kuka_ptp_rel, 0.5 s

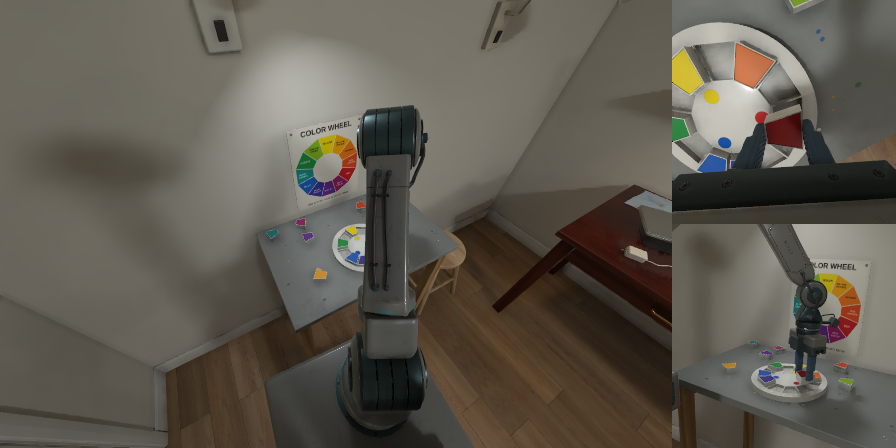R joints 23 39 -15 109 18 34 -25, 458 -277 65, 0 0 -100, -43 -90 0, 40. Torso joints 538. Base. Camera -3 117 750, 63 -28 -72, -40 -92 0

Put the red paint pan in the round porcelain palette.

PTP_REL {A1 0.34, A2 0.07, A3 0.03, A4 -0.02, A5 0.04, A6 -0.06, A7 -0.35}
GRIP(33.9)
